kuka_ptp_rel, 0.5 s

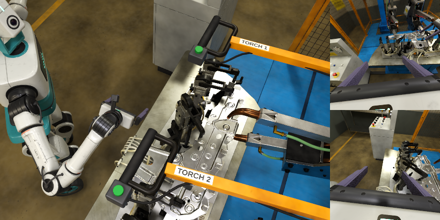R joints 22 70 14 113 -74 83 -15, 456 -311 1150, 51 59 -63, 72 -69 -6, 128. L joints 115 67 -43 108 -70 99 19, 388 254 1377, 66 -45 -60, -60 -80 -5, 128. Torso joints 381. Camera 325 -969 2230, 21 47 -86, 94 -33 5

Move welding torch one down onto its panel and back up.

R: PTP_REL {A1 23.37, A2 2.81, A3 -19.97, A4 1.57, A5 -7.16, A6 0.14, A7 3.77}
R: GRIP(88.0)
L: PTP_REL {A1 0.06, A2 -0.15, A3 -0.03, A4 -0.14, A5 -0.07, A6 0.07, A7 0.00}
